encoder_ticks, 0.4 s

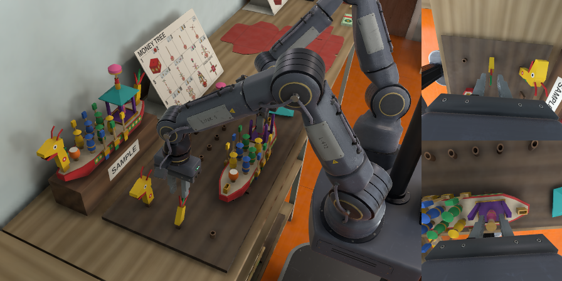R joints -16 32 4 112 -28 47 41, 405 -102 889, 0 1 -100, 0 -100 -1, 32. L joints -12 30 -27 92 -8 56 82, 487 301 929, 0 0 -100, 100 -1 0, 25. Torso joints 488. Base. Camera 81 943 1746, 33 -68 -65, -90 -44 0
1869,2409,2090,3322,1724,2580,2510,32,1914,2390,1744,3100,1960,2685,2986,25,488,0,0,2048

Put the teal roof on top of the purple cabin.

1885,2335,2104,3304,1757,2662,2456,32,1914,2391,1744,3100,1960,2685,2986,25,488,0,0,2048
